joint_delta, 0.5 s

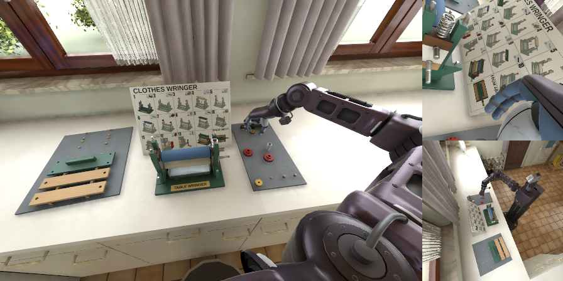R joints 80 93 -81 105 101 -54 -18, 425 -388 169, 0 0 -100, 89 46 0, 31, tips 12 18 104, 20 62 105, 6 61 105, -9 34 56, -18 32 50. Torso joints 774. Base. Head -28 46. Camera 121 -41 562, 61 -32 -72, -47 -88 0

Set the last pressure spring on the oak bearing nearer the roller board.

R429520427347547640441501t500500500i500499500m500500500r500500500l500500500 T498 B500500500
